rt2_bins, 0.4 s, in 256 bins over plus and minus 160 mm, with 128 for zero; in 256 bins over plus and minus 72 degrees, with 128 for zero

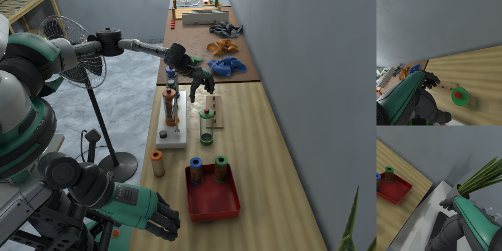R 421 -251 304, 0 0 -100, 100 0 0, 96, tips 15 -12 123, 21 106 124, 4 106 125, -13 107 122, -28 104 102. L 558 308 227, -1 0 -100, -77 -64 1, 76, tips 15 -1 124, 21 -92 126, 4 -92 126, -12 -93 122, -27 -94 108. Base. Camera 532 -521 806, -3 75 -66, 100 0 -4

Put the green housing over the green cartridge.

0 128 128 128 128 128 128 0 128 128 128 128 128 128 128 128 128 128 128 128 128 128 128 140 112 111 128 128 135 53 128 128 128 128 128 128 128 128 128 128 128 128 128 128 128 128 128 128
